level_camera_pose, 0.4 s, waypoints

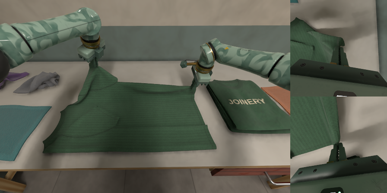R 251 414 485, 0 99 17, -1 -17 99, 4. L -240 307 523, -24 93 28, 44 -15 89, 3. Base. Head 0 45. Camera 1291, 0 71 71, 100 0 0
R563603371500599517499483599004 L440577381476593528544485589003 B500500500 E500500

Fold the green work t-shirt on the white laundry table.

R563604373500599517499483599005 L441579387464587535565496576000 E500501
